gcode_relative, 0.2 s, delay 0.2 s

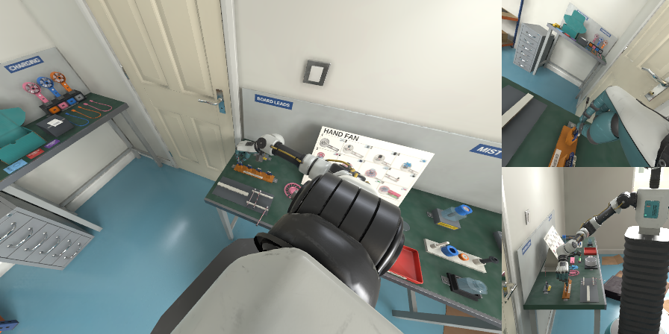R 456 -434 886, 25 19 -95, 92 27 30, 0, tips 16 40 124, 16 54 125, 7 43 69, -10 41 61, -21 40 55. Base. Head -48 52. Camera 41 -62 1540, 41 -45 -79, -74 -67 0

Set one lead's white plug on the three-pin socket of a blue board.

G91 G1 X2.2 Y-1.6 Z0.1 A2.7 B2.9 C0.4 S0.0
